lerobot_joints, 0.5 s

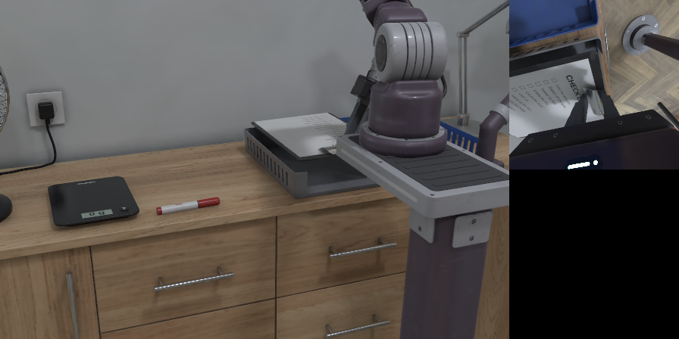R joints 14 68 -38 87 -119 -70 12, 530 -147 107, -1 42 -91, -100 0 1, 29. Camera -653 506 556, 88 -31 -36, -34 -94 0
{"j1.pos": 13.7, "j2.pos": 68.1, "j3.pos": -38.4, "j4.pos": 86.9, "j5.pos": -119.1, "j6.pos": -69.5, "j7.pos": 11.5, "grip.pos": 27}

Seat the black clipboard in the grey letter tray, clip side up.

{"j1.pos": 15.4, "j2.pos": 72.3, "j3.pos": -35.9, "j4.pos": 85.5, "j5.pos": -116.1, "j6.pos": -67.3, "j7.pos": 8.8, "grip.pos": 0}
